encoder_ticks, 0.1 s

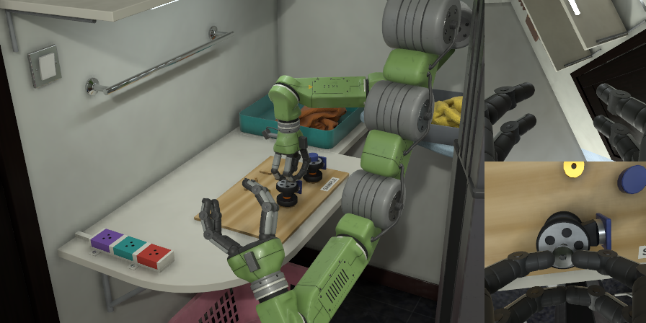R joints -2 -49 75 64 145 112 -95, 350 -181 855, -5 3 -100, -50 -86 0, 14, tips 19 -16 131, 18 14 131, -18 6 130, -18 -6 129. L joints 60 26 -7 55 -114 158 -24, 409 450 1153, 43 -53 73, 89 11 -45, 61, tips 19 39 147, 18 -39 147, -18 -39 147, -18 39 147. Torso joints 807. Base. Camera 233 1407 1697, 14 -89 -44, -99 -14 -4
2031,1485,2901,2772,3699,3327,966,14,19,-16,131,18,14,131,-18,6,130,-18,-6,129,2735,2339,1969,2671,751,3843,1773,61,19,39,147,18,-39,147,-18,-39,147,-18,39,147,807,0,0,2048

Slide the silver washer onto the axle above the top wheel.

2030,1495,2885,2766,3707,3311,974,0,19,-11,128,18,5,126,-18,3,128,-18,-2,127,2735,2338,1970,2672,751,3843,1773,62,19,39,147,18,-39,147,-18,-39,147,-18,39,147,807,0,0,2048
